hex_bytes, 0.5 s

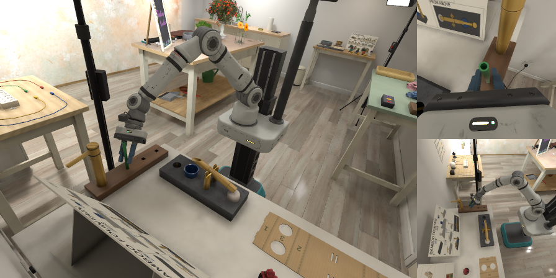R -261 566 639, -11 73 -68, -99 0 15, 24. Base. Camera 647, 6 56 82, 99 -10 0

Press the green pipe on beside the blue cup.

8338027CD800800800FFF800800800
